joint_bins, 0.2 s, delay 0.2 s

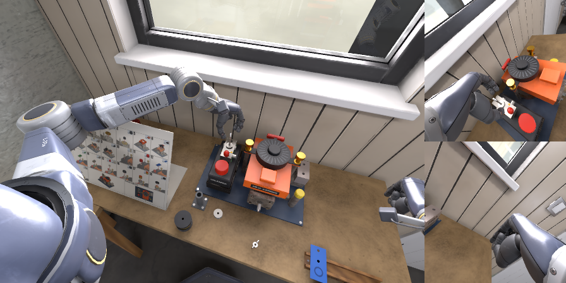R joints 98 67 -106 116 18 -37 52, 484 -365 188, 41 -6 -91, 91 -10 41, 0, tips 21 44 80, 17 48 125, 6 44 74, -10 40 66, -22 38 60. L joints 46 79 -84 92 81 -58 13, 538 108 228, -10 -14 -99, -83 56 0, 40, tips 15 -19 124, 23 -75 125, 7 -74 125, -10 -40 66, -22 -39 59. Torso joints 620. Base. Camera 107 24 689, 61 21 -76, 32 -95 0

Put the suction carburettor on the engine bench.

128 128 128 128 128 128 128 0 128 128 128 128 128 128 128 128 128 128 128 128 128 128 128 126 127 129 123 129 128 124 108 128 128 128 128 128 128 128 128 128 128 128 128 128 128 128 128 128 128 128
